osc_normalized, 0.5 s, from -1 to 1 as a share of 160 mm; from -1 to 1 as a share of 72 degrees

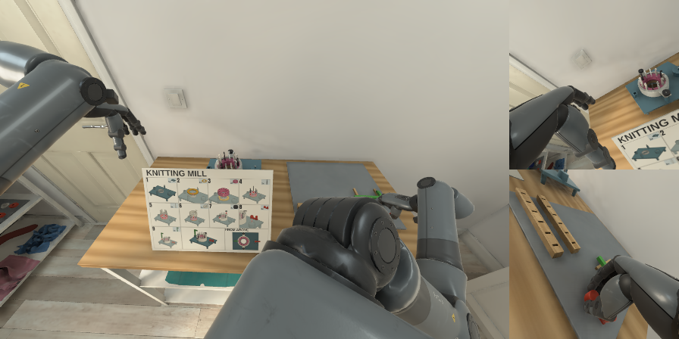R -133 -672 828, 0 0 -100, 82 -57 0, 17, tips 17 27 124, 25 60 124, 6 62 125, -13 40 63. L 604 -232 1165, 0 1 -100, -65 76 0, 96, tips 17 13 122, 29 -106 123, 6 -107 125, -18 -107 121. Base. Head -58 42. Camera 94 -71 1425, 39 -63 -67, -85 -53 0

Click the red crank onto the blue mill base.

[0.011, 0.005, 0.069, 0.000, 0.000, 0.000, 0.97, 0.001, 0.019, -0.005, -0.001, -0.011, -0.004, 0.000, -0.011, 0.001, -0.001, 0.007, -0.022, 0.000, 0.000, 0.000, 0.000, 0.000, 0.000, -1.00, 0.000, 0.000, 0.000, 0.000, 0.000, 0.000, 0.000, 0.000, 0.000, 0.000, 0.000, 0.000, 0.000, 0.000, 0.000, 0.000, 0.000]
